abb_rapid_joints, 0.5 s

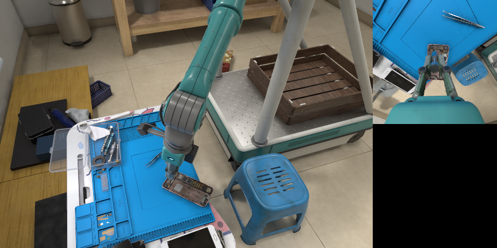R joints -50 42 31 -9 -73 93, 772 510 78, 12 -10 -99, -65 -76 0, 14. Camera 859 896 673, -21 -66 -72, -95 30 1
MoveAbsJ [-50.2,41.8,30.9,-9.3,-73.0,93.2], vmax, fine, tool0;
g_MoveTo 14.1;

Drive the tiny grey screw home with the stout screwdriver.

MoveAbsJ [-49.6,35.4,43.3,-7.5,-74.2,60.4], vmax, fine, tool0;
g_MoveTo 5.1;
